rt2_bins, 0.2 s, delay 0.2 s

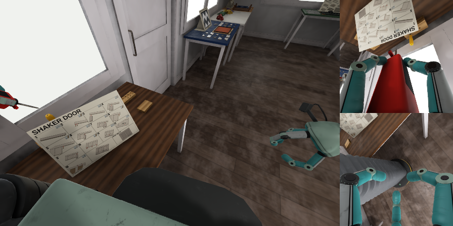R 385 -258 338, 0 57 -82, 13 -81 -57, 47, tips 0 -32 133, 27 16 132, -27 16 133. L 227 598 467, 46 25 -85, -82 48 -31, 41, tips 0 25 145, 26 -16 146, -25 -17 145. Base. Head 16 48. Camera 99 24 726, 64 19 -75, 28 -96 0

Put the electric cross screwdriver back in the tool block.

0 128 128 128 128 128 128 170 128 128 128 128 128 128 128 128 128 128 128 128 128 128 128 208 128 128 128 128 128 128 128 128 128 134 135 114 128 128
